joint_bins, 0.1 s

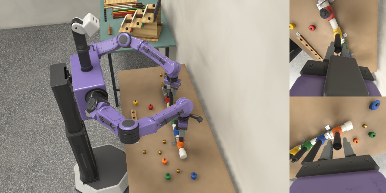R joints 130 68 44 101 73 96 19, 491 -385 969, 0 0 -100, -36 -93 0, 34. L joints 121 -16 48 58 -10 -85 124, 529 -101 993, 0 0 -100, 73 -68 0, 24. Torso joints 745. Base. Camera 93 -1251 2146, 16 71 -69, 97 -26 -4

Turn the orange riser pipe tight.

127 129 129 128 127 128 146 1 125 129 132 126 125 124 111 0 128 128 128 128
